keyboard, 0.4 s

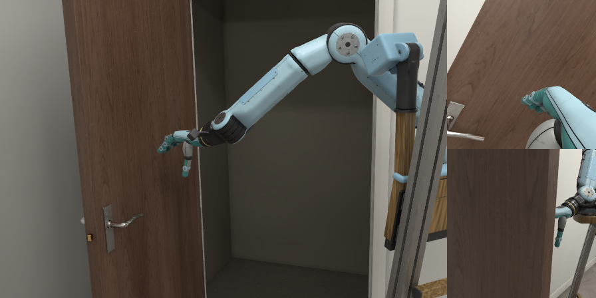R -166 362 1510, -45 85 26, -63 -51 59, 96, tips 15 -12 123, 21 106 124, 4 106 125, -13 107 122, -28 103 103. Camera 1576, -1 21 98, 100 4 0

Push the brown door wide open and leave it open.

esc
